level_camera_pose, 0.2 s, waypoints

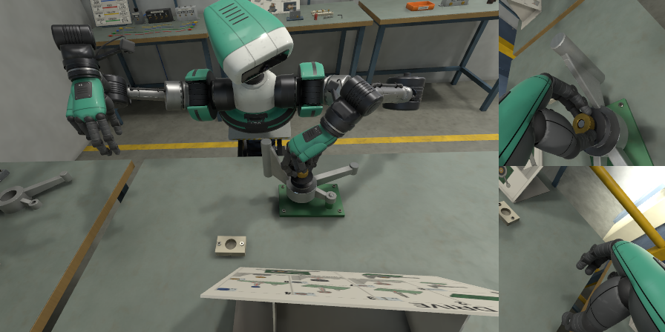R -345 331 465, 0 100 0, 19 0 -98, 62, tips 15 8 124, 24 85 126, 6 86 125, -10 40 66, -21 39 59. L 93 454 452, 2 100 0, 100 -2 10, 21, tips 16 -29 124, 23 -63 125, 6 -67 125, -10 -42 56, -22 -41 51. Base. Camera 573, -6 69 72, 100 9 0
R414583366500600500519500402062t500500500i500500500m500500500r500500500l500500500 L523613363502600500600498510021t500500500i500500500m500500500r500500500l500500500 B500500500

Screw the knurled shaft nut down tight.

R414583366500600500519500402063m500501500l500500499 L523613363501600500591499459006t498487496i499505498m500506498
